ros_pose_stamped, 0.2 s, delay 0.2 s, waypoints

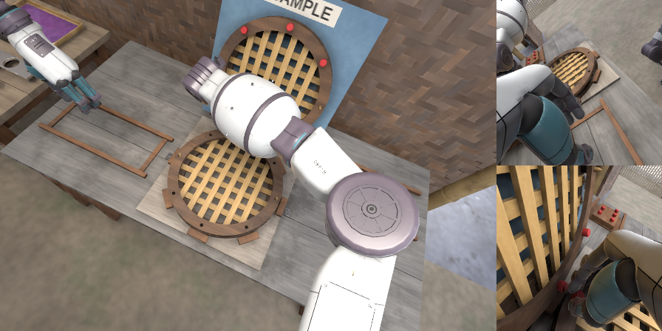R 851 37 85, 15 0 -99, 10 -99 2, 6, tips 22 44 152, 34 69 154, 9 71 154. L 655 443 201, 1 -2 -100, 8 100 -2, 42, tips 21 -26 153, 29 -89 154, 6 -89 155. Base. Camera 386 -57 729, 48 7 -87, 37 -92 13
right_pose: {position: {x: 0.8507, y: 0.0369, z: 0.0849}, orientation: {x: 0.996, y: 0.051, z: 0.074, w: 0.005}}
right_gripper: {position: 0.0056}
right_thumb: {thumb_x: 0.0220, thumb_y: 0.0440, thumb_z: 0.1524}
right_index: {index_x: 0.0343, index_y: 0.0689, index_z: 0.1544}
right_middle: {middle_x: 0.0090, middle_y: 0.0711, middle_z: 0.1543}
left_pose: {position: {x: 0.6551, y: 0.4434, z: 0.2014}, orientation: {x: 0.041, y: 0.999, z: -0.012, w: 0.007}}
left_gripper: {position: 0.0423}
left_thumb: {thumb_x: 0.0208, thumb_y: -0.0262, thumb_z: 0.1532}
left_index: {index_x: 0.0294, index_y: -0.0887, index_z: 0.1541}
left_middle: {middle_x: 0.0062, middle_y: -0.0891, middle_z: 0.1545}
base: {forward: 0.0000, left: 0.0000, turn_left: 0.000}

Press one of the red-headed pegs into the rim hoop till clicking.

right_pose: {position: {x: 0.8505, y: 0.0369, z: 0.0820}, orientation: {x: 0.996, y: 0.052, z: 0.074, w: 0.004}}
right_gripper: {position: 0.0038}
right_thumb: {thumb_x: 0.0220, thumb_y: 0.0439, thumb_z: 0.1525}
right_index: {index_x: 0.0343, index_y: 0.0690, index_z: 0.1544}
right_middle: {middle_x: 0.0090, middle_y: 0.0712, middle_z: 0.1543}
left_pose: {position: {x: 0.6548, y: 0.4430, z: 0.2016}, orientation: {x: 0.041, y: 0.999, z: -0.012, w: 0.007}}
left_gripper: {position: 0.0424}
left_thumb: {thumb_x: 0.0210, thumb_y: -0.0262, thumb_z: 0.1533}
left_index: {index_x: 0.0294, index_y: -0.0880, index_z: 0.1541}
left_middle: {middle_x: 0.0062, middle_y: -0.0892, middle_z: 0.1545}
base: {forward: 0.0001, left: 0.0003, turn_left: 0.000}
